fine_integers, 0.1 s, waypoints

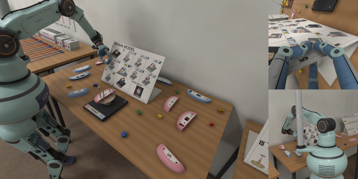R 447 297 135, 40 -80 -46, -25 39 -89, 6, tips 0 -12 147, 8 4 148, -10 6 147. Base. Camera 471 -701 598, 14 80 -58, 99 -14 4
44746,29747,13452,-6374,24329,-15028,605,0,-1181,14670,842,404,14756,-1033,594,14716,0,0,0

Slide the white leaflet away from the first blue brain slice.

44775,29745,13446,-6445,24421,-14893,0,0,-563,14489,92,40,14323,-232,139,14287,-16,-28,0
